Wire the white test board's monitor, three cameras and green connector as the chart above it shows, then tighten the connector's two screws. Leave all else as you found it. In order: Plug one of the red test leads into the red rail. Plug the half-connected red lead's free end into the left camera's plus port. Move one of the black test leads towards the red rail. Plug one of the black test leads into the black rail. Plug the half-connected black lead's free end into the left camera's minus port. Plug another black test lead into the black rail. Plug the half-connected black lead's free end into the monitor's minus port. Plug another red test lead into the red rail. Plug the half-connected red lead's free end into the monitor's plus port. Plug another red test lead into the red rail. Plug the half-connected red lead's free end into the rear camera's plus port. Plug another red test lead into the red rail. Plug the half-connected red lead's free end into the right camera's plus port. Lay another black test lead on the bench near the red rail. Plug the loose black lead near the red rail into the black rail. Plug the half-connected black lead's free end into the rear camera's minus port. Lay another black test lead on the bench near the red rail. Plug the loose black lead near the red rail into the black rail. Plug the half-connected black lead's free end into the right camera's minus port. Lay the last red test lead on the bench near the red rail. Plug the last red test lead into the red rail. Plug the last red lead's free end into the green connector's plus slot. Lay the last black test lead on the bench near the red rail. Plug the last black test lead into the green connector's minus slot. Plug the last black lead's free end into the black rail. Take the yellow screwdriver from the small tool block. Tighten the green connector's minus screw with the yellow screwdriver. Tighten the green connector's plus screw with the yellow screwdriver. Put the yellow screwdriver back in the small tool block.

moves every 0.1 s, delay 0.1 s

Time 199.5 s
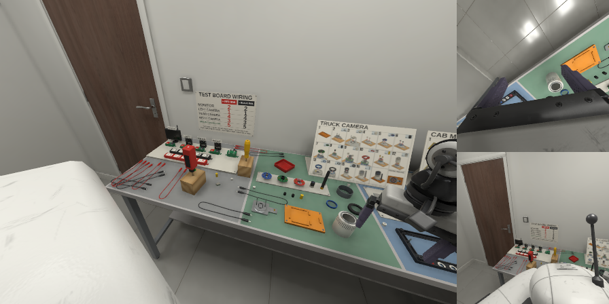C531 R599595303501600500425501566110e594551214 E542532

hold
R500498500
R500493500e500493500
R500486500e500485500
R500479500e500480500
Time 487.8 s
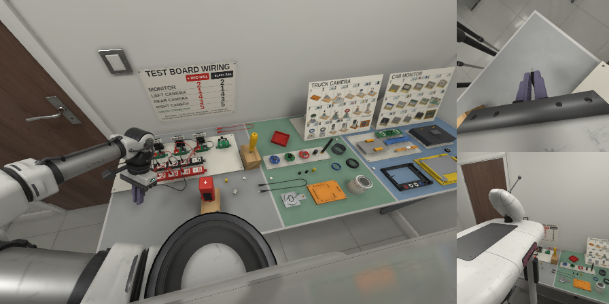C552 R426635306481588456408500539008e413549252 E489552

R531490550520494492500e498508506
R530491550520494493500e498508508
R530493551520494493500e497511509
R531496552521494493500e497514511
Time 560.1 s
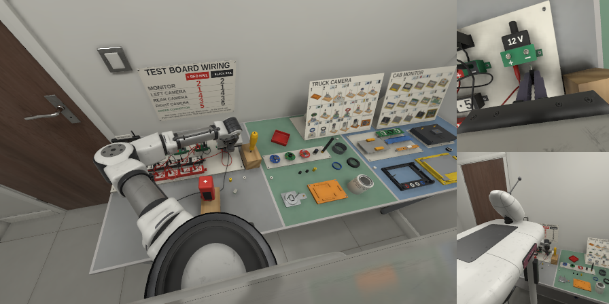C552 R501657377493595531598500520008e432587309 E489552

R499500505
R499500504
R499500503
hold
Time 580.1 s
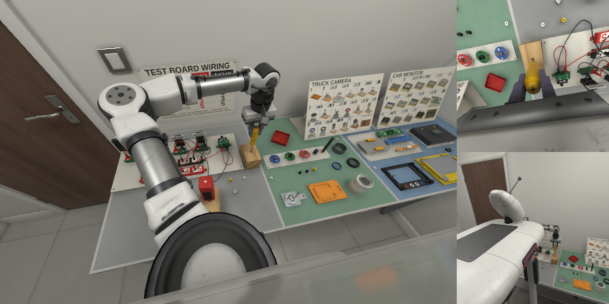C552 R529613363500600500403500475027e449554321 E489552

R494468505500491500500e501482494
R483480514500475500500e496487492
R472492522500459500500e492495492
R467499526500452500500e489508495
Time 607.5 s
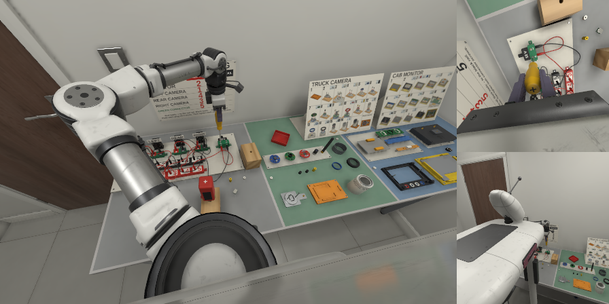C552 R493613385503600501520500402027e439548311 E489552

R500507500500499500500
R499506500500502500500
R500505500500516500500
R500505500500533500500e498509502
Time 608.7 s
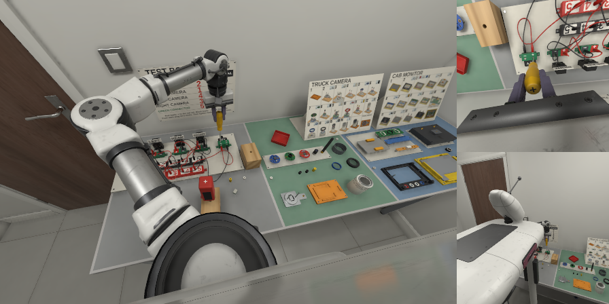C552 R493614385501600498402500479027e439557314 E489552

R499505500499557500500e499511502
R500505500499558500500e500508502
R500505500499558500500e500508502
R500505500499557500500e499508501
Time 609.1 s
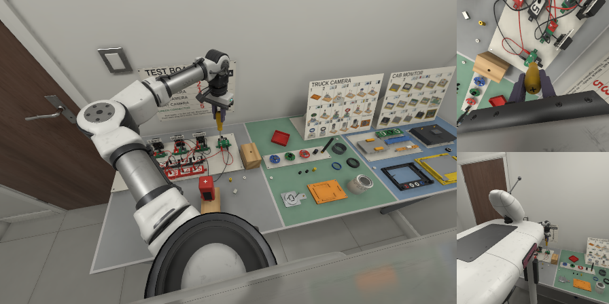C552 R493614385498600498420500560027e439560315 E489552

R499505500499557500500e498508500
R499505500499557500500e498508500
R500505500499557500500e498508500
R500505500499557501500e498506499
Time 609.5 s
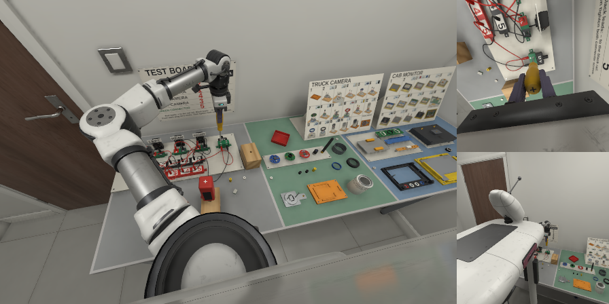C552 R493614385497600500492500600027e438563315 E489552

R500505501499557500500e497507498
R499505501499557500500e497509499
R500505501500557500500e496509498
R500505500500556500500e497509499
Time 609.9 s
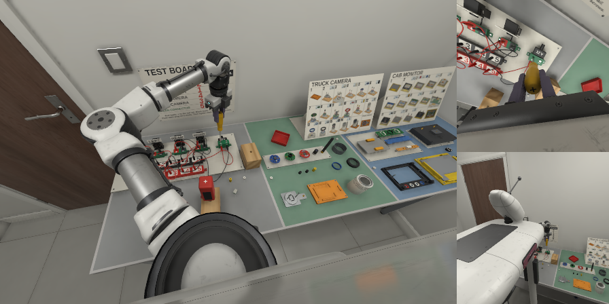C552 R493614385497600502570500572027e437565315 E489552

R500505500500550500500e497506498
R500505501500541500500
R500505501500524500500
R500504501500509500500
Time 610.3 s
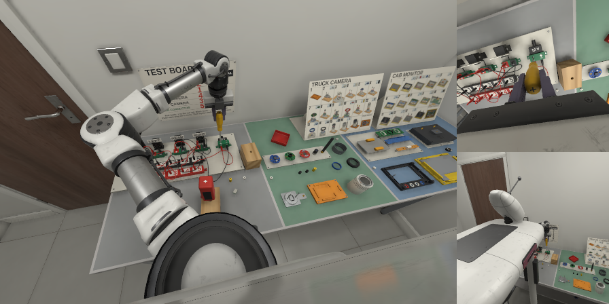C552 R493614385499600504599500513027e436567314 E489552

hold
hold
R500502500500497500500
R500499500500493500500
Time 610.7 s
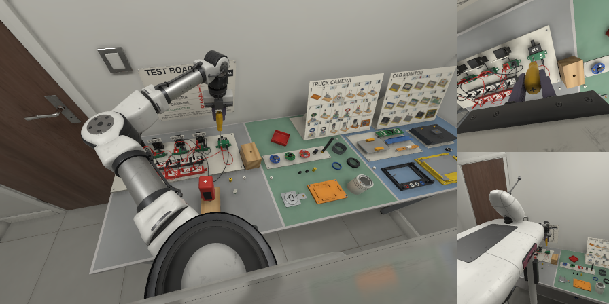C552 R493614385500600503599500510027e436567314 E489552

R500496500500493500500
R500493500500492500500
R500495500500481500500
R500498500500468500500e501494500
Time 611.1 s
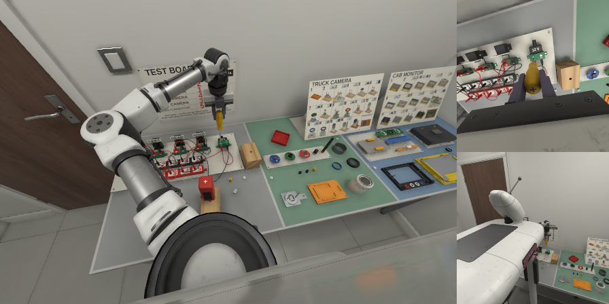C552 R493612385499600503597500525027e437566314 E489552

R500500500500456500500
R499500500501449500500e502493501
R499500500501446500500
R499499499500445500500e502492500
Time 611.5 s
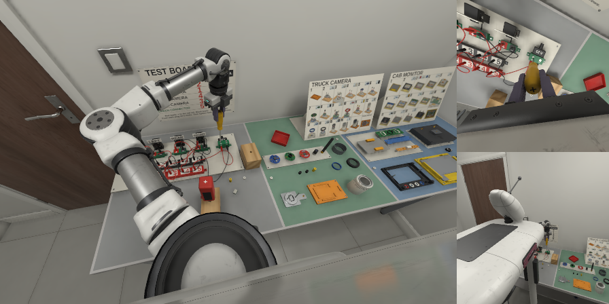C552 R492613385497600502560500580027e437564314 E489552

R500500499500445500500
R500500499500445500500e502493500
R500500499500445499500
R500499500500445499500e502493500
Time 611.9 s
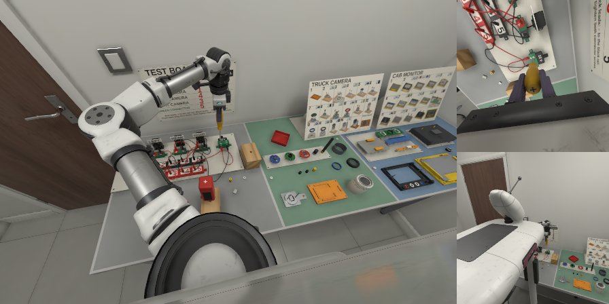C552 R492613385497600499480500598027e438561315 E489552

R500500500500445500500
R501500499500445500500e501493499
R501500499500445500500
R500499500500445500500e500493498
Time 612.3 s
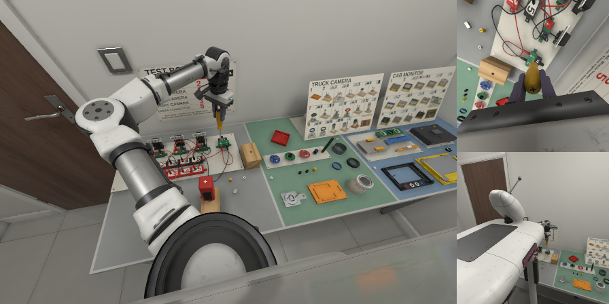C552 R493613385498600497414500551027e439559314 E489552

R500500500500446500500
R500500500501445500500e499491496
R501500500501445499500
R500499500500445499500e500491497
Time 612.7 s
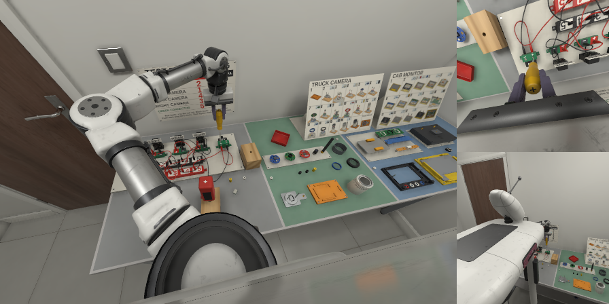C552 R493613385501600497404500471027e439556314 E489552

R500500500500445499500
R500500501500445500500e501488496
R500500501500445500500
R501499501500447500500e502486496
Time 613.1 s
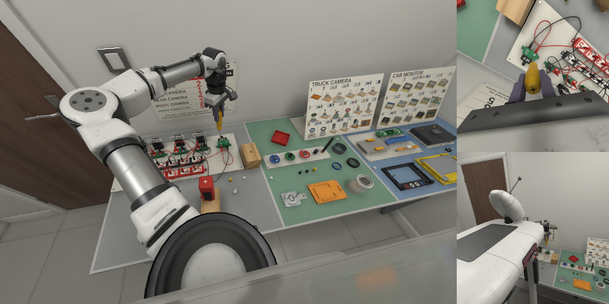C552 R493612385503600499457500410027e439551312 E489552

R500500500500452500500
R500500500501461500500e498502499
R500503500501477500500
R500506500
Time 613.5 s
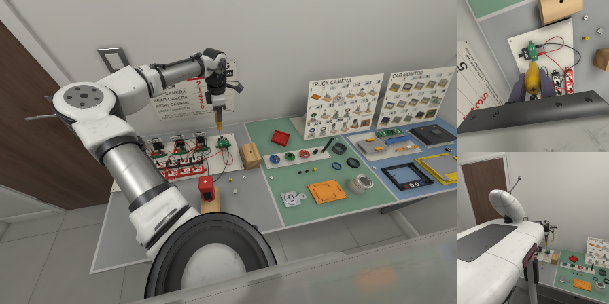C552 R493613385503600501520501402027e439548311 E489552

R500506500
R500506500500503500500
R500505500500516500500
R500505500499530500500
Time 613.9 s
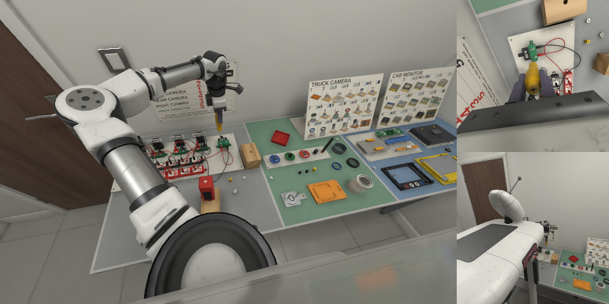C552 R493614385503600502519501402027e439550311 E489552

R500505500499542500500
R500505500499550500500e499511503
R500505499499553500500e499509502
R500505499500554500500e499512503
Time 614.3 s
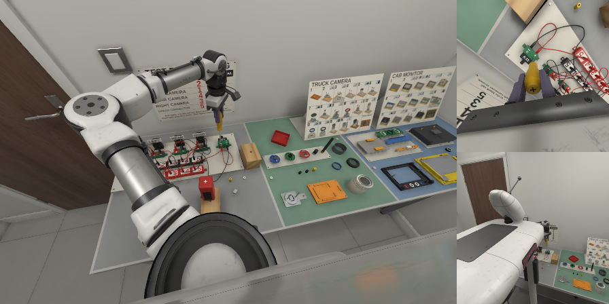C552 R493614385503600499456500410027e438554313 E489552

R500505499499554500500e500512504
R500505500499554500500e501510504
R499505500499553500500e501507503
R499505500499553500500e501503502
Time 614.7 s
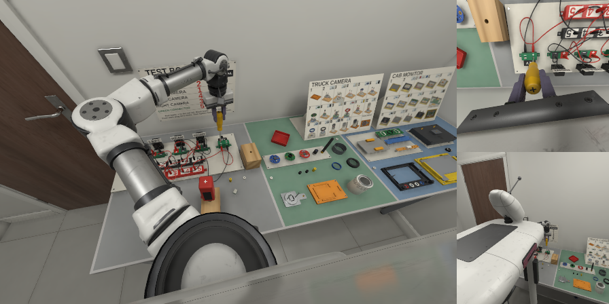C552 R493614385501600498405500470027e438558314 E489552

R499505500499554500500e501504502
R499505500499554500500e500507502
R499505500499553500500e500508502
R500505500499553500500e499507501
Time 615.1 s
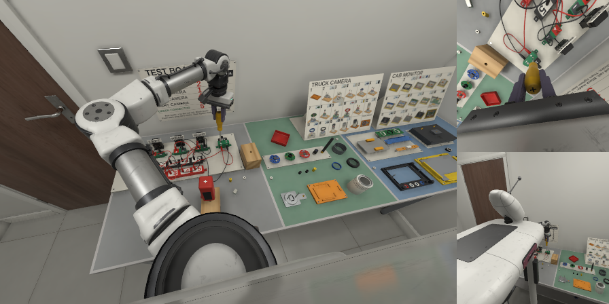C552 R493615385499600498412500547027e439559315 E489552

R500505500499554500500e499508501
R500505500499553500500e499508501
R500505500499547500500e498506499
R500505500499539500500
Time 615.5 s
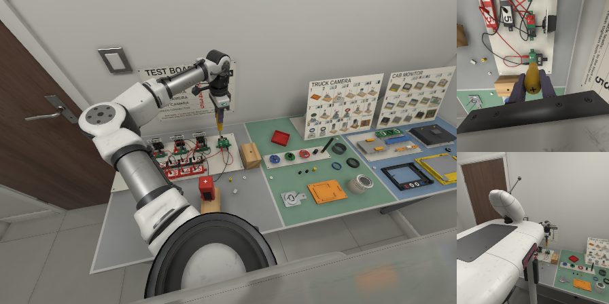C552 R492614385497600499469500595027e438562315 E489552

R500505500500524500500
hold
R500504500499504500500
hold
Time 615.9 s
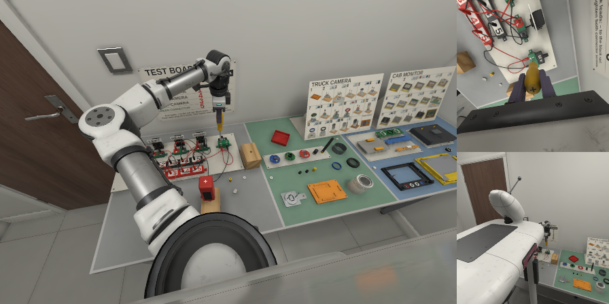C552 R492614385497600500494499600027e438563315 E489552

hold
R500503500500503500500
R500501500500501500500
R500500500500499500500
R500500500500496500500
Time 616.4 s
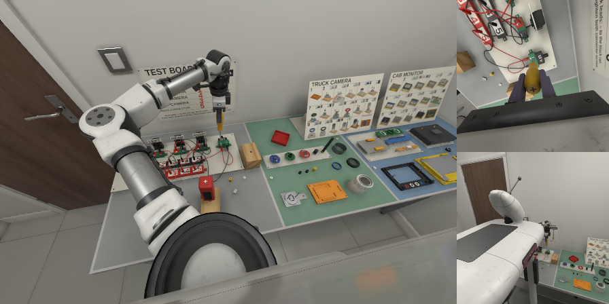C552 R492614385497600500493500600027e438562315 E489552

R500500500500495500500
R500499500500496500500
R500497500500497500500
R500494500
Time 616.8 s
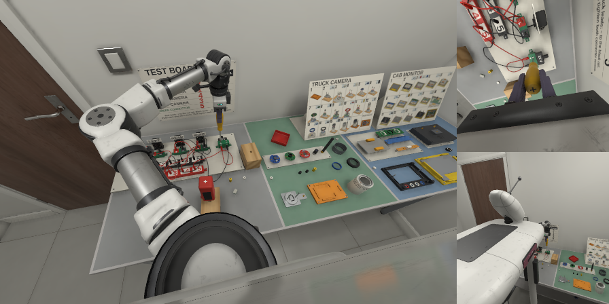C552 R493614385497600500487500599027e438562315 E489552

R500493500
R500494500
R500496500
hold
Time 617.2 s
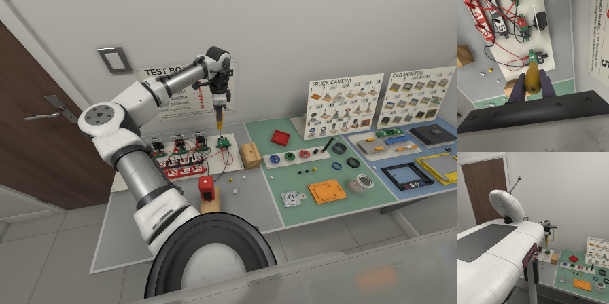C552 R492612385497600500485500599027e438561315 E489552

hold
hold
R500489500
R501479499500497500500e503487500
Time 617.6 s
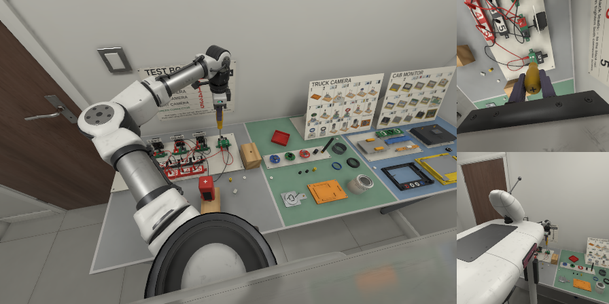C552 R492611385497600500485500599027e438561315 E489552

R511478494500485500500e506483501
R522484488500472500500e507486502
R530491483500462500500e508488503
R534495481499457499500e509486503
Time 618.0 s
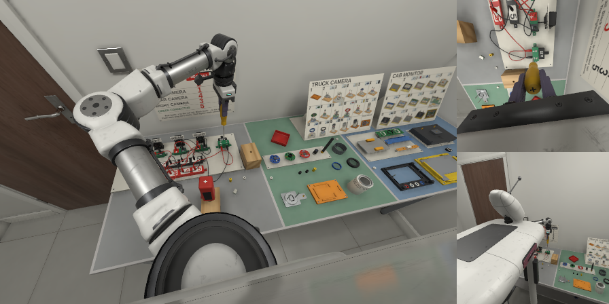C552 R501603380497600499450499586027e441554315 E489552

R535497480500455499500e510485503
R535498480500454500500e511487504
R535498480500454500500e512487504
R534498480500455499500
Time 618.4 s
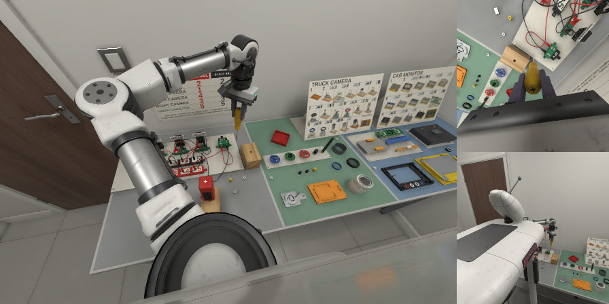C552 R516602372498600497406499535027e447548317 E489552

R532498481500458499500e509500507
R528499484500463499500
R521503489499473499500
R513506492499483500500
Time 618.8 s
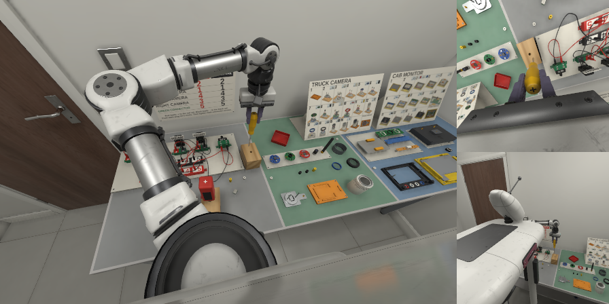C552 R527602365500600497401500485027e450547319 E489552

R506504496500492500500
hold
hold
hold
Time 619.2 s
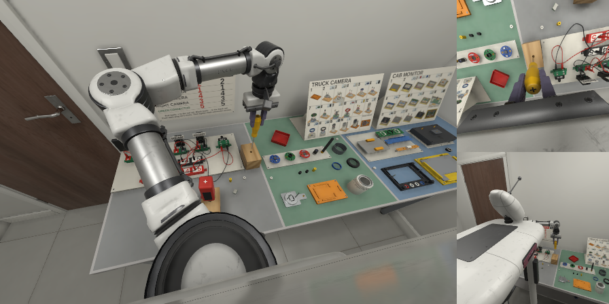C552 R530603364501600497403500475027e451547320 E489552

R499505500
R499511500
R500512500
R500511500
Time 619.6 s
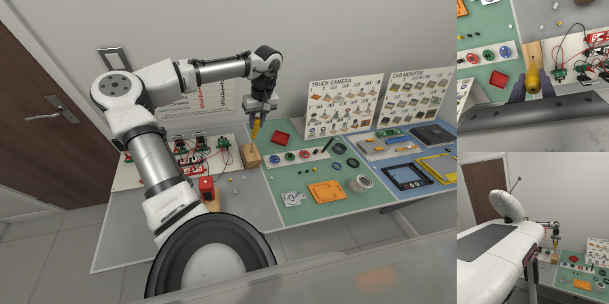C552 R529606364501600497403500475027e451548320 E489552

R500511500
R500510500e500502501
R500506500e500499500
hold
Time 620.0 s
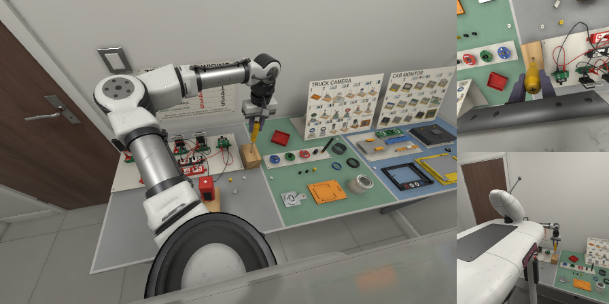C552 R529611364501600497403500475027e451550321 E489552

hold
hold
R500507500
R500516499
R500520499
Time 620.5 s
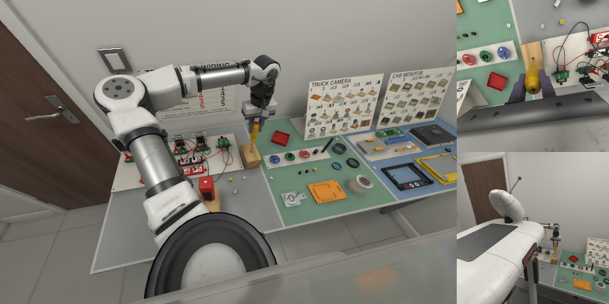C552 R529612364501600497403500475027e450551321 E489552

R500520500
R500519500
R500516500e499506501
R500511500e501503501
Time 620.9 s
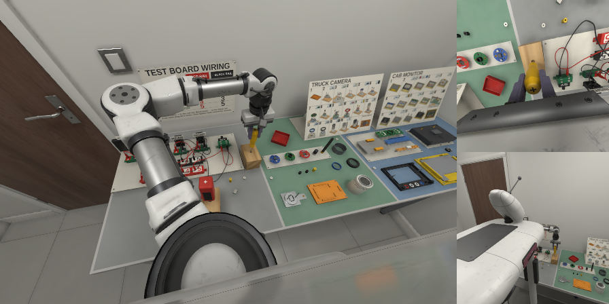C552 R529621364501600497403500475027e450555322 E489552

R500506500e501502501
R500503500
R500502499
hold
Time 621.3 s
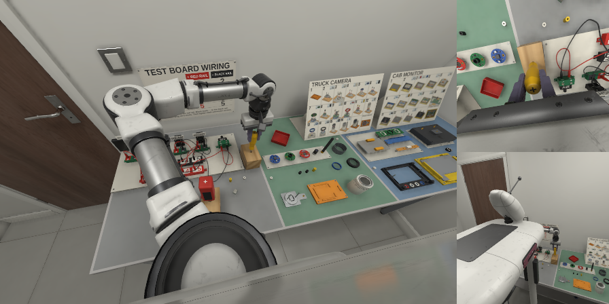C552 R529624364501600497403500475027e450556322 E489552

hold
R500500500499500500500
hold
R500500500499500500529
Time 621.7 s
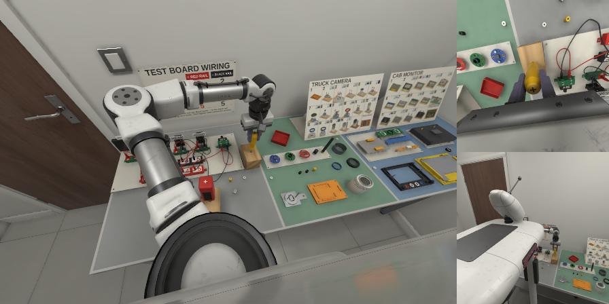C552 R529624364501600497403500475027e450556322 E489552

hold
hold
hold
hold
